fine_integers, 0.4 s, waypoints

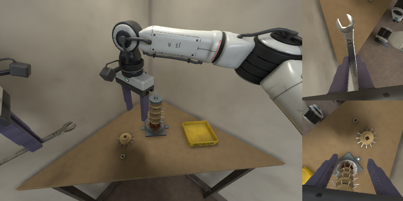R 462 2 200, 0 1 -100, 75 66 1, 72. L 359 290 221, 0 -1 -100, -80 -60 0, 17. Base. Camera 155 -12 508, 76 -11 -64, -14 -99 0
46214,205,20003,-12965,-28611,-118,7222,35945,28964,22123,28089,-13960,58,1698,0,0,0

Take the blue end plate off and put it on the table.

51264,-6382,24046,-14966,-27635,-6,7222,35925,28934,22163,28091,-13963,59,0,0,-4,-1
